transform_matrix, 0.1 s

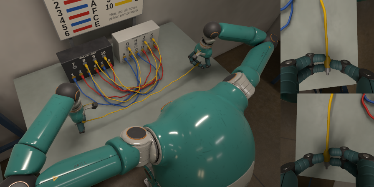R 317 -302 121, 2 -4 -100, 97 25 1, 7, tips 0 -13 128, 12 10 130, -12 11 130. L 319 360 116, 2 3 -100, -97 25 -1, 7, tips 0 13 129, 12 -11 131, -12 -11 131. Base. Camera -86 341 850, 46 -32 -83, -53 -85 3
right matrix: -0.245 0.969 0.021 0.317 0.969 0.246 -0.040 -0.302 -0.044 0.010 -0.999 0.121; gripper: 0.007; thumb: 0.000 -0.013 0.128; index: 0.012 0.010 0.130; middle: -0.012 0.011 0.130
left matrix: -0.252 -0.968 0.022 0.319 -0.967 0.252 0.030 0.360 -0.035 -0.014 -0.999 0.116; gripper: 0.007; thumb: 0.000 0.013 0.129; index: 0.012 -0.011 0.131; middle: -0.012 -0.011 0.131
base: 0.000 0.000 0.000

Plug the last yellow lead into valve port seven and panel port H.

right matrix: -0.394 0.919 0.025 0.344 0.918 0.395 -0.029 -0.287 -0.036 0.012 -0.999 0.146; gripper: 0.000; thumb: 0.000 -0.005 0.123; index: 0.012 0.003 0.126; middle: -0.012 0.003 0.126
left matrix: -0.408 -0.913 0.018 0.341 -0.913 0.408 0.025 0.354 -0.030 -0.006 -1.000 0.141; gripper: 0.000; thumb: 0.000 0.003 0.123; index: 0.012 -0.001 0.126; middle: -0.012 -0.002 0.126
